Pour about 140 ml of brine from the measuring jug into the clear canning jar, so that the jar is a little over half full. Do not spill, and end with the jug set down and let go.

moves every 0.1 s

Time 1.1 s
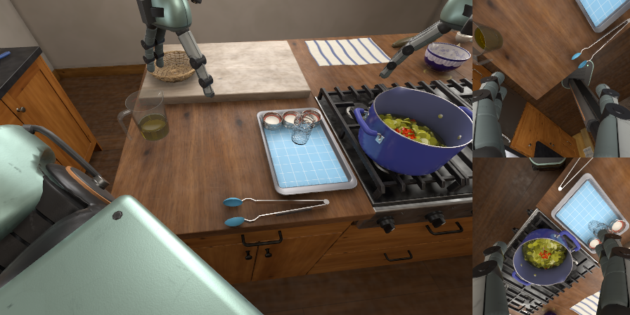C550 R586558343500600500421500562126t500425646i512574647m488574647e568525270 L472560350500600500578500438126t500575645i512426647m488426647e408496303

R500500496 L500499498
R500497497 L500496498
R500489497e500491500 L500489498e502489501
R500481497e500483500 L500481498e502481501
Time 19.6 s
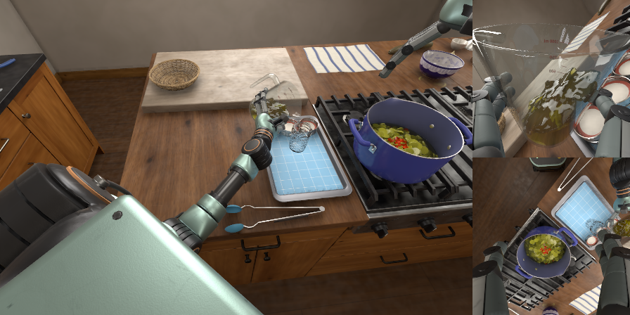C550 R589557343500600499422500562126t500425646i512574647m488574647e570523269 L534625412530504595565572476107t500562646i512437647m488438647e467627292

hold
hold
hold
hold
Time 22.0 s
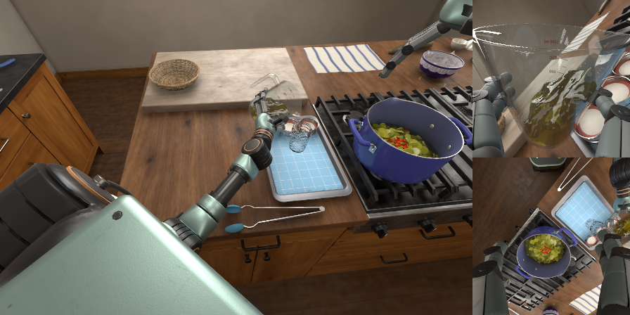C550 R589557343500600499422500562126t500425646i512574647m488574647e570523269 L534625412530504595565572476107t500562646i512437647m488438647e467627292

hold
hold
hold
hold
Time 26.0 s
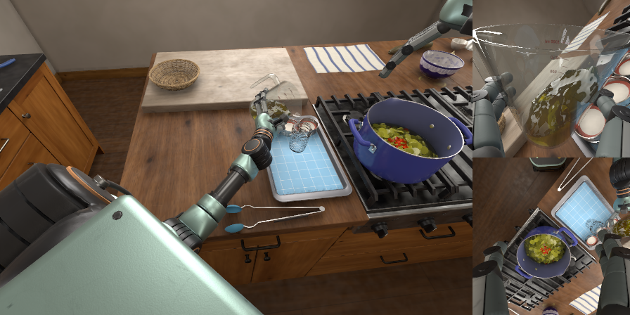C550 R589557343500600499422500562126t500425646i512574647m488574647e570523269 L534625412530504595565573476108t500563646i512438647m488439647e467627292

Li500522502m500521502
Lt500473502
Lm500520501
Li500521502
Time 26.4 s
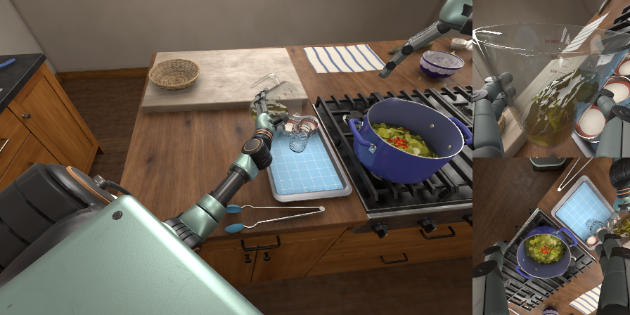C550 R589557343500600499422500562126t500425646i512574647m488574647e570523269 L534625412530504595565573476108t500563646i512438647m488439647e467627292

hold
hold
hold
hold
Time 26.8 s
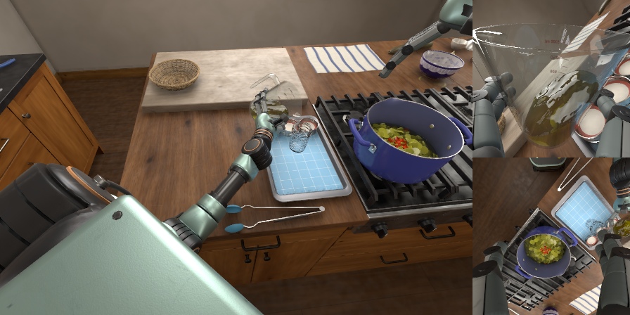C550 R589557343500600499422500562126t500425646i512574647m488574647e570523269 L534625412530504595565573476108t500563646i512438647m488439647e467627292

hold
hold
hold
hold
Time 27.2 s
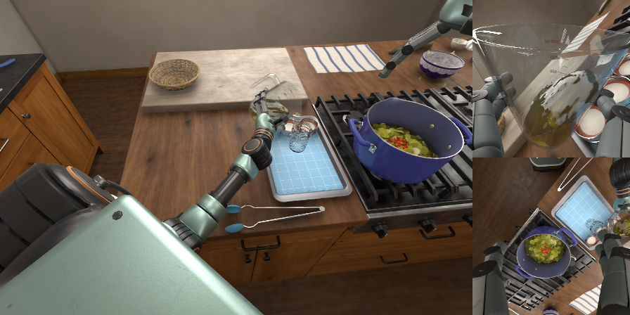C550 R589557343500600499422500562126t500425646i512574647m488574647e570523269 L534625412530504595565573476108t500563646i512438647m488439647e467627292

hold
hold
hold
hold
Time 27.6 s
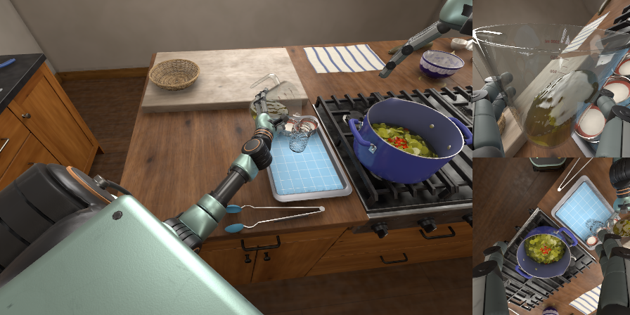C550 R589557343500600499422500562126t500425646i512574647m488574647e570523269 L534625412530504595565573476108t500563646i512438647m488439647e467627292

hold
hold
hold
hold
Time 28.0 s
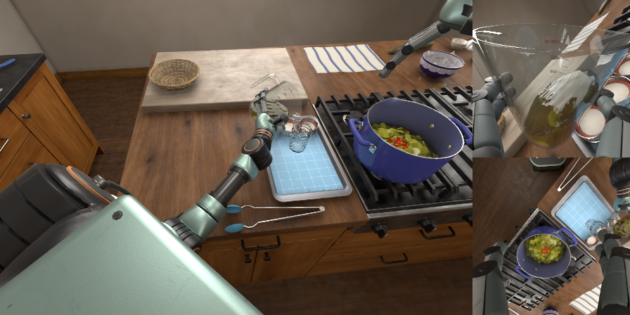C550 R589557343500600499422500562126t500425646i512574647m488574647e570523269 L534625412530504595565573476108t500563646i512438647m488439647e467627292

hold
hold
hold
hold
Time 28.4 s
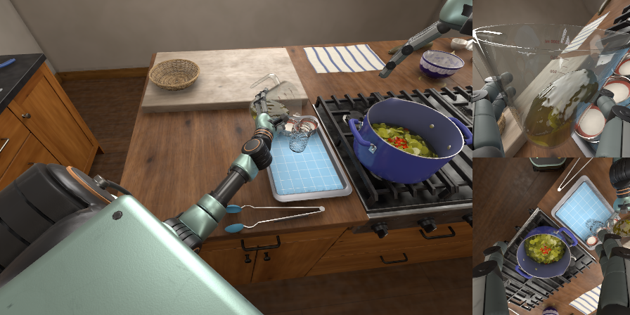C550 R589557343500600499422500562126t500425646i512574647m488574647e570523269 L534625412530504595565573476108t500563646i512438647m488439647e467627292

hold
hold
hold
hold
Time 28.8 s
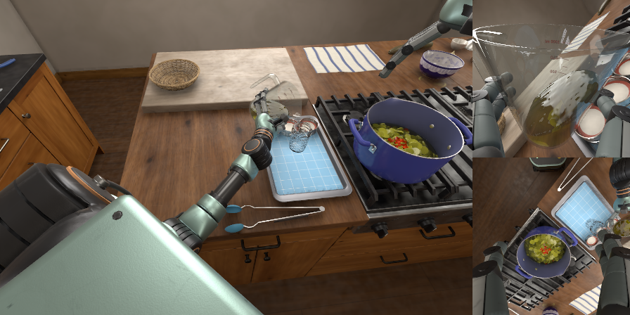C550 R589557343500600499422500562126t500425646i512574647m488574647e570523269 L534625412530504595565573476108t500563646i512438647m488439647e467627292

hold
hold
hold
hold
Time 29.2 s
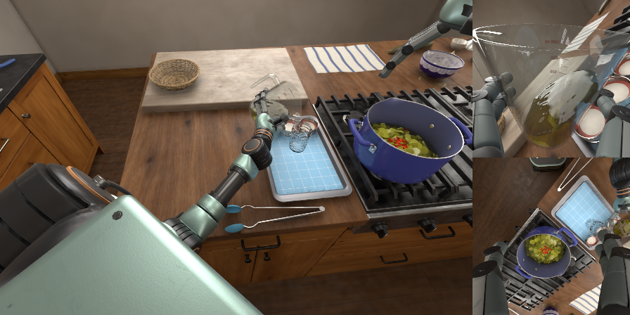C550 R589557343500600499422500562126t500425646i512574647m488574647e570523269 L534625412530504595565573476108t500563646i512438647m488439647e467627292

hold
hold
hold
hold
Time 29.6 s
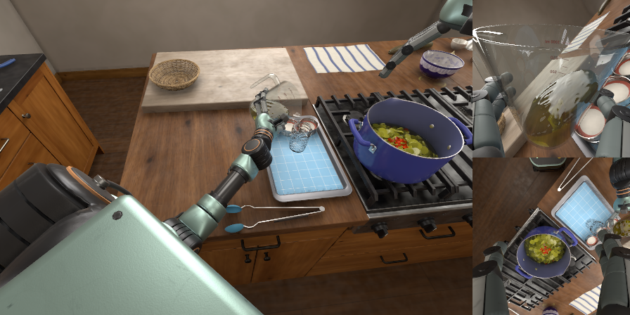C550 R589557343500600499422500562126t500425646i512574647m488574647e570523269 L534625412530504595565573476108t500563646i512438647m488439647e467627292

hold
hold
hold
hold
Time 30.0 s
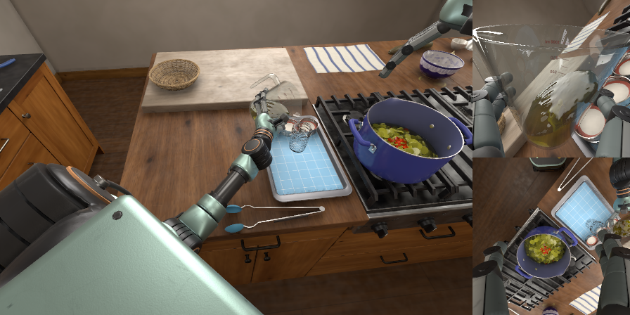C550 R589557343500600499422500562126t500425646i512574647m488574647e570523269 L534625412530504595565573476108t500563646i512438647m488439647e467627292

hold
hold
hold
hold
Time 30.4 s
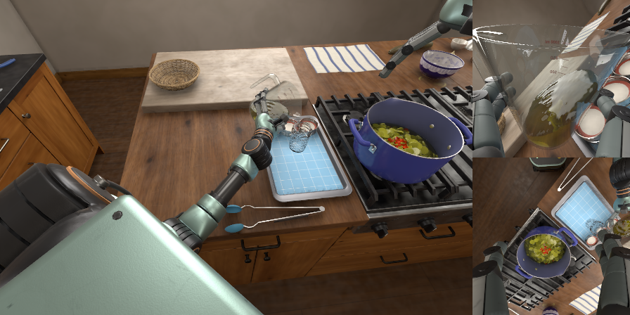C550 R589557343500600499422500562126t500425646i512574647m488574647e570523269 L534625412530504595565573476108t500563646i512438647m488439647e467627292

hold
hold
hold
hold
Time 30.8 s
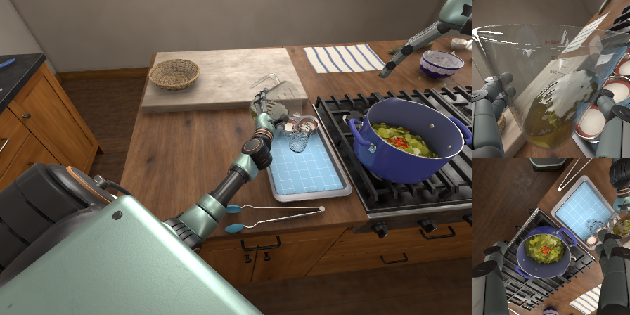C550 R589557343500600499422500562126t500425646i512574647m488574647e570523269 L534625412530504595565573476108t500563646i512438647m488439647e467627292

hold
hold
hold
hold
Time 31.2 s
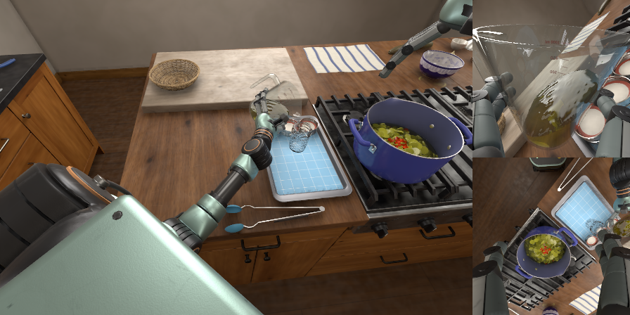C550 R589557343500600499422500562126t500425646i512574647m488574647e570523269 L534625412530504595565573476108t500563646i512438647m488439647e467627292

hold
hold
hold
hold
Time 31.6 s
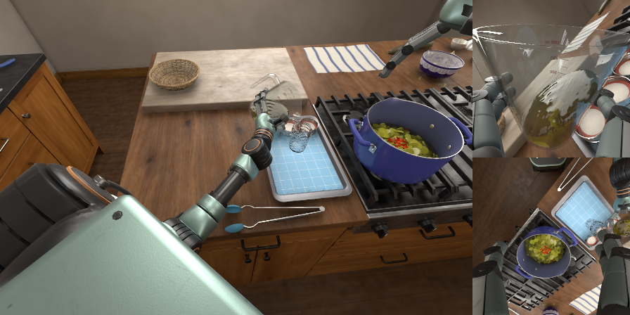C550 R589557343500600499422500562126t500425646i512574647m488574647e570523269 L534625412530504595565573476108t500563646i512438647m488439647e467627292

hold
hold
hold
hold
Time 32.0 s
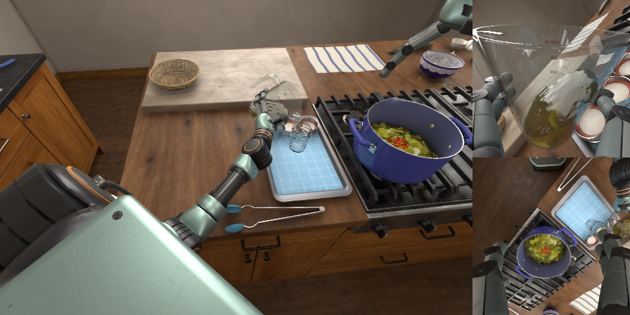C550 R589557343500600499422500562126t500425646i512574647m488574647e570523269 L534625412530504595565573476108t500563646i512438647m488439647e467627292

hold
hold
hold
hold
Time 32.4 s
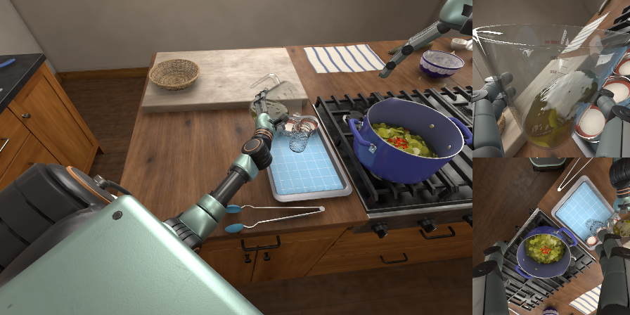C550 R589557343500600499422500562126t500425646i512574647m488574647e570523269 L534625412530504595565573476108t500563646i512438647m488439647e467627292

hold
hold
hold
hold
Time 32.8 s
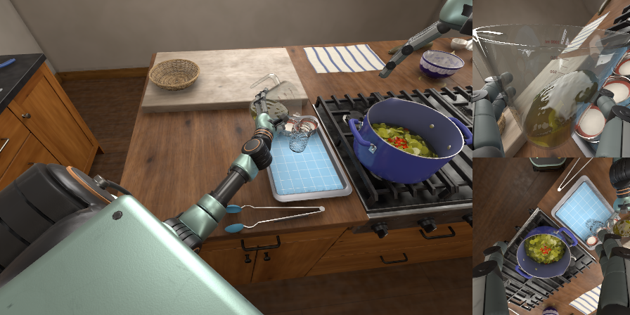C550 R589557343500600499422500562126t500425646i512574647m488574647e570523269 L534625412530504595565573476108t500563646i512438647m488439647e467627292

hold
hold
hold
hold
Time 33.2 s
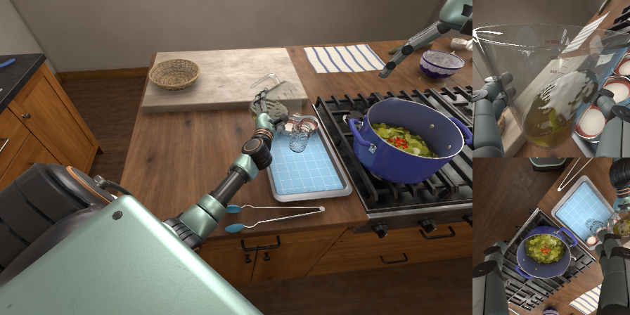C550 R589557343500600499422500562126t500425646i512574647m488574647e570523269 L534625412530504595565573476108t500563646i512438647m488439647e467627292

hold
hold
hold
Li500520502m500519502
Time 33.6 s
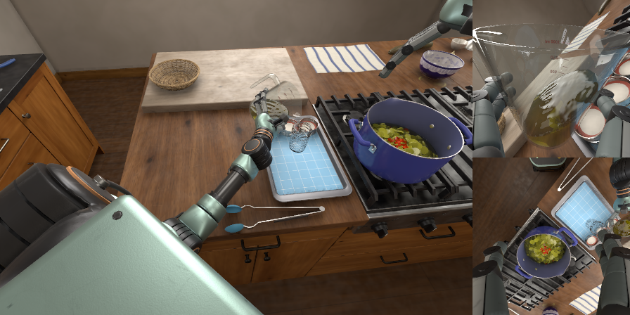C550 R589557343500600499422500562126t500425646i512574647m488574647e570523269 L534625412530504595565573476108t500563646i512438647m488439647e467627292

hold
hold
hold
hold
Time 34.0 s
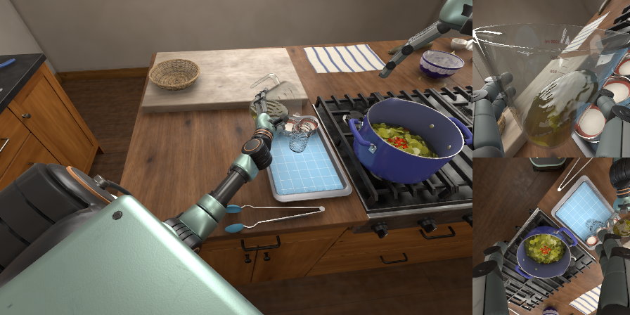C550 R589557343500600499422500562126t500425646i512574647m488574647e570523269 L534625412530504595565573476108t500563646i512438647m488439647e467627292

hold
hold
hold
hold
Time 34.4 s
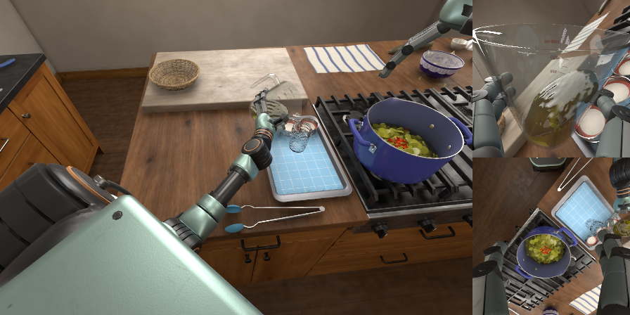C550 R589557343500600499422500562126t500425646i512574647m488574647e570523269 L534625412530504595565573476108t500563646i512438647m488439647e467627292

L501497497502500503500
L502497496504500506500
L503497495506500508500
L504497495507500508500
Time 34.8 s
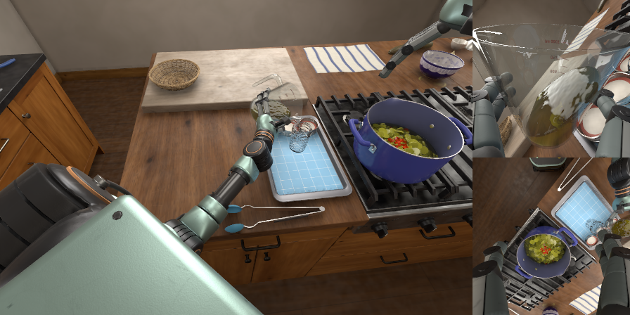C550 R589557343500600499422500562126t500425646i512574647m488574647e570523269 L535624411530501595558579481108t500563646i512438647m488439647e468627292

L504496494507500508500
L504494494506500507500
L503493496505499507500
L501493497503499505500
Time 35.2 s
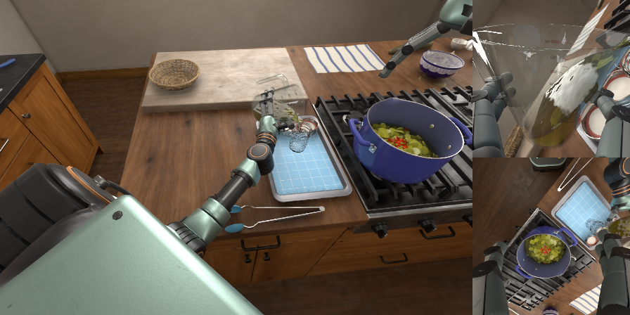C550 R589557343500600499422500562126t500425646i512574647m488574647e570523269 L536623410529497596550586488108t500563646i512438647m488439647e470627290

L500494498502500503500
L500496498502500502500
L500496498
L500496498501500501500
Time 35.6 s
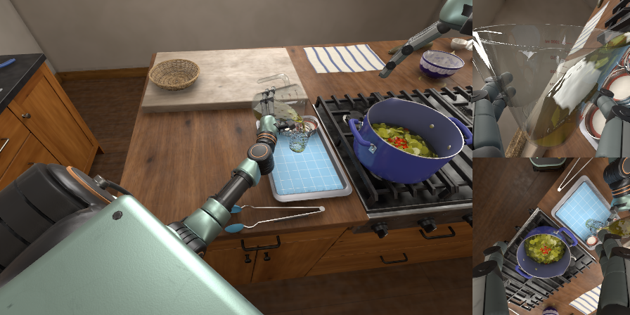C550 R589557343500600499422500562126t500425646i512574647m488574647e570523269 L536622410529496596548587489108t500563646i512438647m488439647e470627290

hold
L500497498
L500497498500500501500
hold
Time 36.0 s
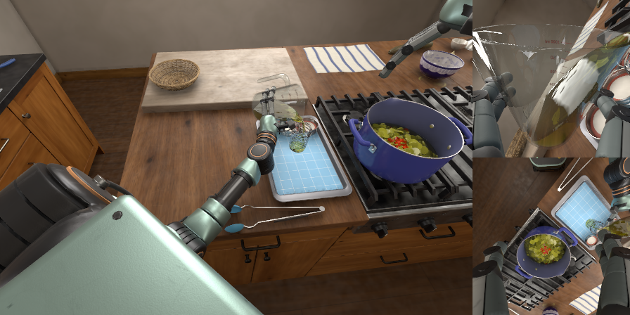C550 R589557343500600499422500562126t500425646i512574647m488574647e570524269 L536622410529496596547588489108t500563646i512438647m488439647e470627290

L500496498501500501500
hold
L500496498501500501500
L500496498501500501500
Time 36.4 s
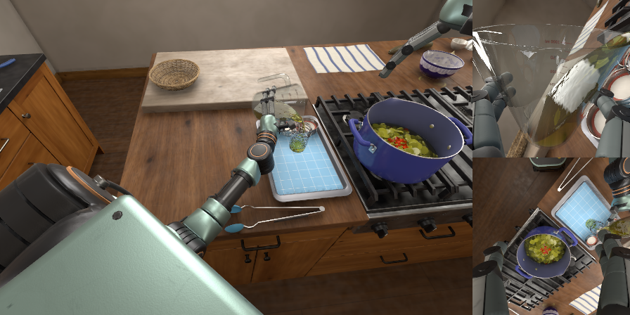C550 R589557343500600499422500562126t500425646i512574647m488574647e570524269 L536622410529496596546588490108t500563646i512438647m488439647e470627290

hold
L500497498501500501500
L500497498
hold
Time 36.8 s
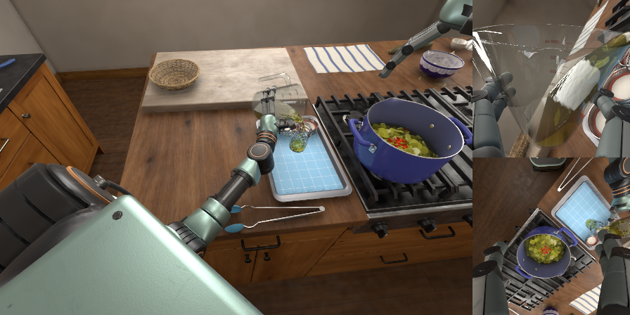C550 R589557343500600499422500562126t500425646i512574647m488574647e570524269 L536622410529495595545589491108t500563646i512438647m488439647e470627290

L500496498501500501500
hold
hold
L501497498500500501500
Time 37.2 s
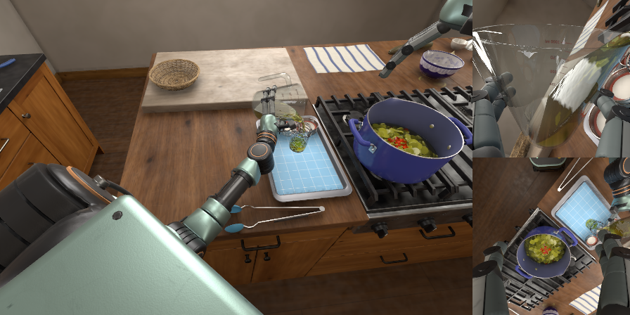C550 R589557343500600499422500562126t500425646i512574647m488574647e570524269 L536621410529495595545589491108t500563646i512438647m488439647e470627290

hold
L500496498501500501500
hold
L500497497501500501500
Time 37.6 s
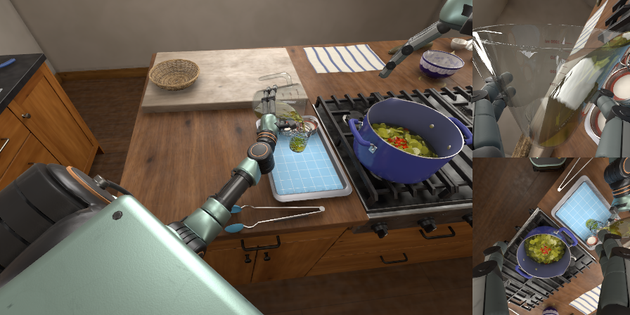C550 R589557343500600499422500562126t500425646i512574647m488574647e570524269 L537621409529495595543590491108t500563646i512438647m488439647e470627290

L500497497
L500497498501500501500
hold
L500496498
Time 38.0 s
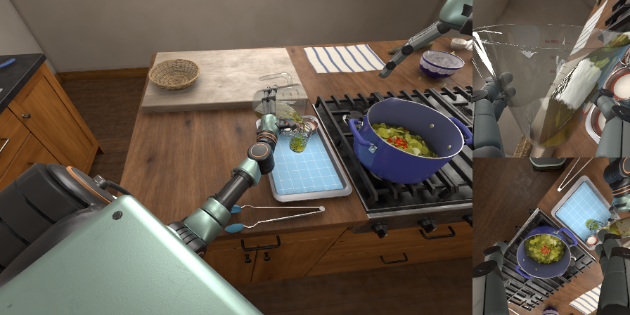C550 R589557343500600500422500562126t500425646i512574647m488574647e570524269 L537621409530494595542590492108t500563646i512438647m488439647e470627290

hold
L500497498
hold
hold
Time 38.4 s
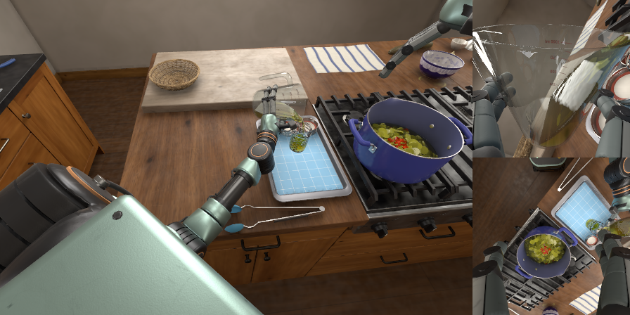C550 R589557343500600500422500562126t500425646i512574647m488574647e570524269 L537621409530494595542590492108t500563646i512438647m488439647e470627290

hold
hold
hold
hold
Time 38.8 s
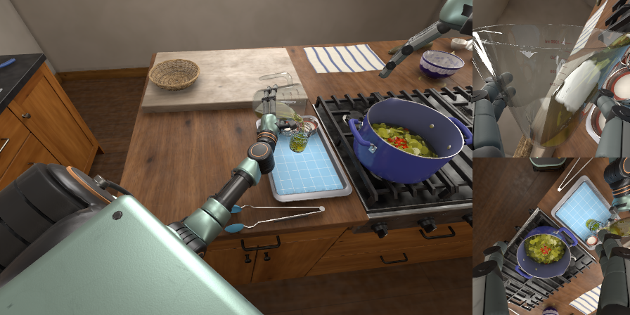C550 R589557343500600499422500562126t500425646i512574647m488574647e570524269 L537621409530494595542590492108t500563646i512438647m488439647e470627290

hold
hold
hold
hold
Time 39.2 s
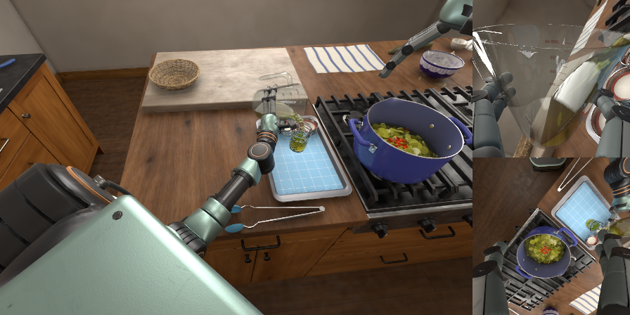C550 R589557343500600500422500562126t500425646i512574647m488574647e570524269 L537621409530494595542590492108t500563646i512438647m488439647e470627290

L500500498499500498500
L499503499497500495500
L498506499495500492500
L497507500494500490500
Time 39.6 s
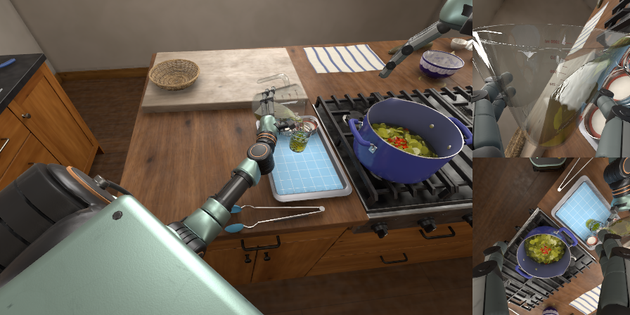C550 R589557343500600500422500562126t500425646i512574647m488574647e570524269 L536623410529497596550586487108t500563646i512438647m488439647e470627290

L498505500494500489500
L499501499494500489500
L499499498494500491500
L499498498495500493500
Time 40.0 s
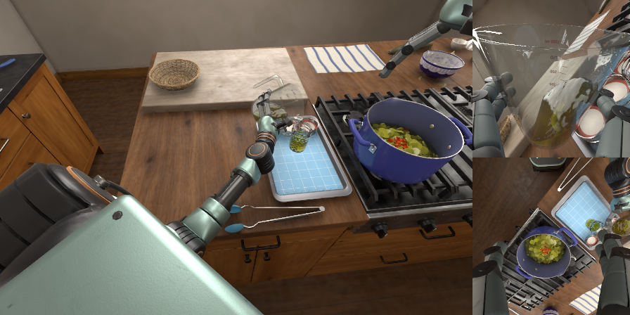C550 R589557343500600499422500562126t500425646i512574647m488574647e570524269 L536625410529502596562576480108t500563646i512438647m488439647e470627291

L499498498497500495500
L500497499499500497500
hold
hold
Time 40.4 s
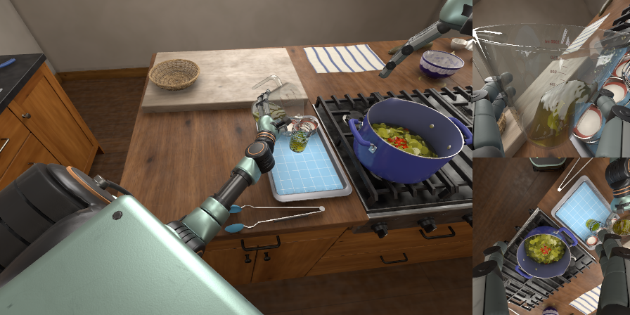C550 R589557343500600500422500562126t500425646i512574647m488574647e570524269 L536625410529502596565573478108t500563646i512438647m488439647e469627291

hold
hold
hold
hold
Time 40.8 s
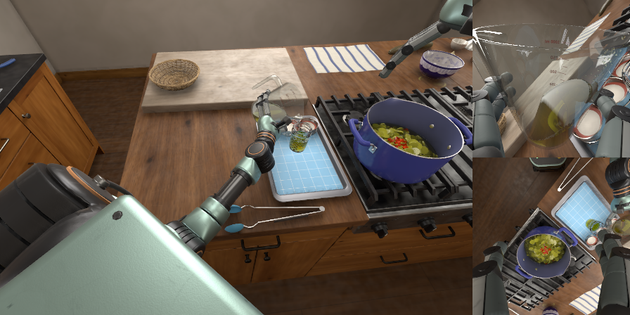C550 R589557343500600499422500562126t500425646i512574647m488574647e570524269 L536625410529502596565573479108t500563646i512438647m488439647e469627291

hold
L500497498502500503500
L500497497504500507500
L501497497506500510500
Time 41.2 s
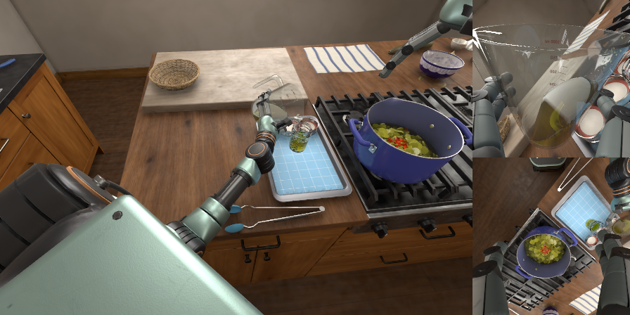C550 R589557343500600499422500562126t500425646i512574647m488574647e570524269 L536625410529501596560578481108t500563646i512438647m488439647e469627291

L501496497507500511500
L502492497507500511500
L502490497506500510500
L502489497506499508500
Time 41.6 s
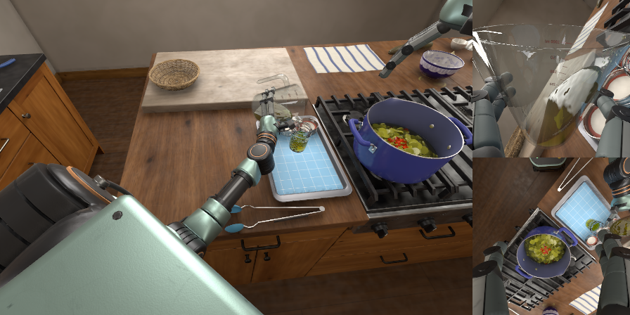C550 R589557343500600499422500562126t500425646i512574647m488574647e570524269 L536622409529496596548587489108t500563646i512438647m488439647e470627290

L501491497505500507500t500472502i500519502m500518501
hold
L500496498501500502500
hold
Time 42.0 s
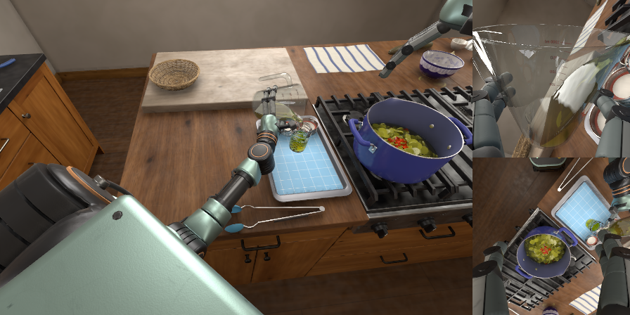C550 R589557343500600500422500562126t500425646i512574647m488574647e570524269 L537621409529495596543590492108t500563646i512437647m488439647e470627290

hold
hold
L500497498
hold
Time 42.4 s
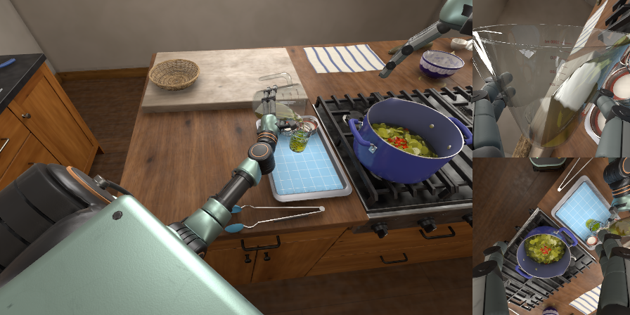C550 R589557343500600500422500562126t500425646i512574647m488574647e570524269 L537621409529495596543590492108t500563646i512437647m488439647e470627290

L500497498501500501500
hold
hold
hold
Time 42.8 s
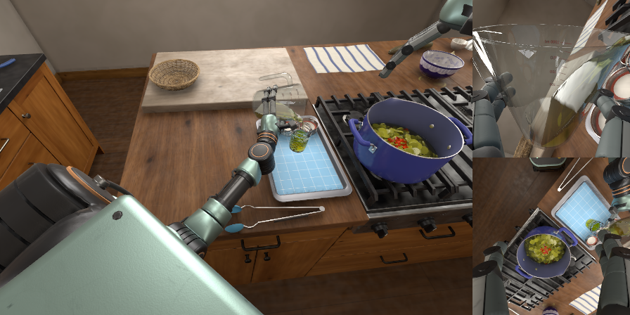C550 R589557343500600500422500562126t500425646i512574647m488574647e570524269 L537621409529494596542590492108t500563646i512437647m488439647e470627290

hold
hold
hold
hold
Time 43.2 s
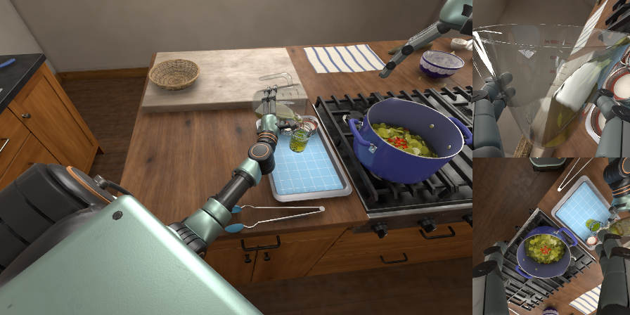C550 R589557343500600500422500562126t500425646i512574647m488574647e570524269 L537621409529494596542590492108t500563646i512437647m488439647e470627290

hold
hold
L500498499500500499500
L499500499498500497500
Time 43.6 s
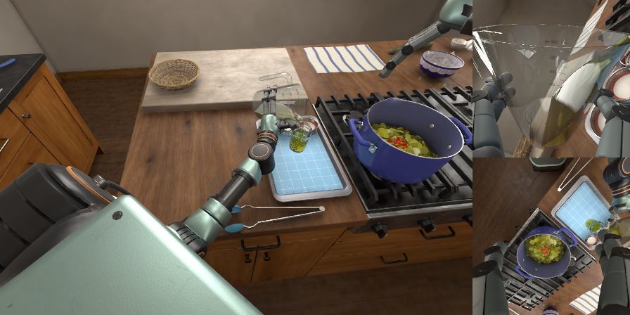C550 R589557343500600500422500562126t500425646i512574647m488574647e570524269 L537621409529495596544590492108t500563646i512437647m488439647e470627290

L499502499497500495500
L498505499495500492500
L498507499494500490500
L498505499494500489500
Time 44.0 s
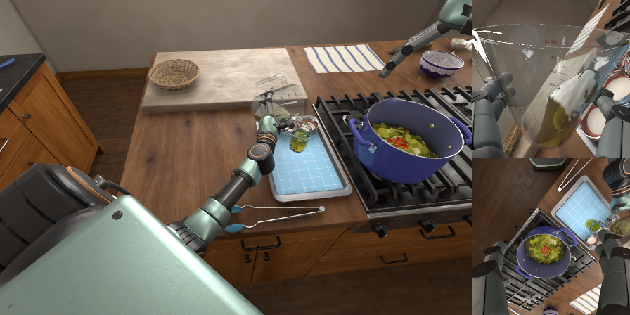C550 R589557343500600500422500562126t500425646i512574647m488574647e570524269 L536624410529499596554583485108t500563646i512437647m488439647e470627290

L498501499494500489500
L499499499494500491500
L499499499495500493500
L500498498497500495500
